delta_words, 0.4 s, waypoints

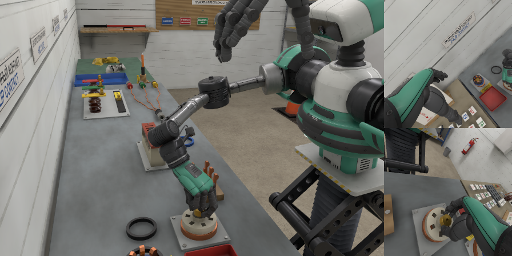R 31 521 695, -1 100 1, 86 1 -51, 24, tips 14 28 124, 24 67 125, 6 67 124, -10 40 65, -21 39 59. L 100 66 430, 0 100 1, 99 0 12, 96, tips 15 12 123, 21 -106 124, 4 -106 125, -13 -107 122, -28 -104 102. Base. Camera 591, 1 39 92, 100 -2 0

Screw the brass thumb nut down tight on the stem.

R right 1 up 1 tipnear 1 cw 49 tipright 1 close 17t504525491i497483495m499488495r500500495l501500496 L up 1 away 1 tipaway 0 B500500500
